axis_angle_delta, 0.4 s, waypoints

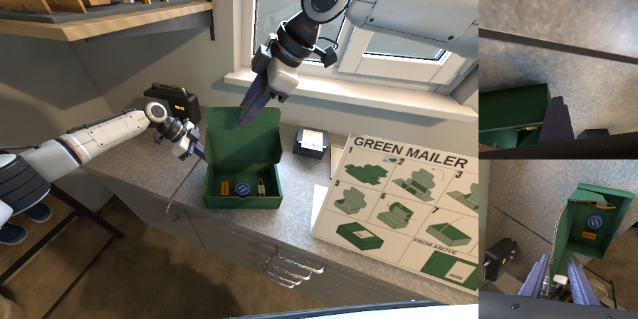R 525 -49 266, 26 40 -88, -97 8 -24, 38. L 571 45 39, -5 -62 -79, 100 -8 1, 0. Base. Head -5 47. Camera 149 -6 502, 68 -6 -73, -8 -100 0

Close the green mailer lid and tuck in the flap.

right position: 0.1 0.0 0.0; gripper: 0.0
left position: -0.1 0.0 -0.1; rotation: -0.09 0.46 -0.89 0.3
base: 0.0 0.0 0.0
